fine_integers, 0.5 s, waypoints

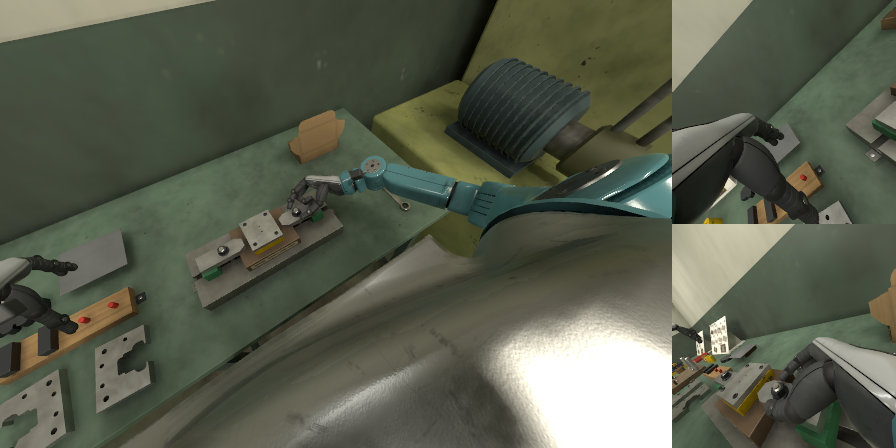R 431 -138 950, -24 90 -37, 97 25 -2, 20, tips 15 22 124, 15 71 125, 6 44 74. L 424 294 1051, 0 0 -100, -100 0 0, 96, tips 15 12 123, 21 -106 124, 4 -106 125. Base. Head -34 59. Camera 96 -37 1441, 42 -28 -86, -55 -83 0
43122,-13823,95021,-12676,-16138,-8299,2015,1541,2227,12419,1544,7128,12549,640,4355,7390,42365,29422,105122,-22214,22212,0,9600,1515,1197,12310,2121,-10566,12424,411,-10619,12530,0,0,0,-5873,10355

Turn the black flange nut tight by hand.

43132,-13805,94989,-12627,-16172,-8249,892,1551,2901,12418,1554,6163,12556,638,4364,7410,42374,29427,105117,-22214,22214,-1,9600,1513,1197,12310,2122,-10566,12424,411,-10620,12530,8,8,5,-5870,10354
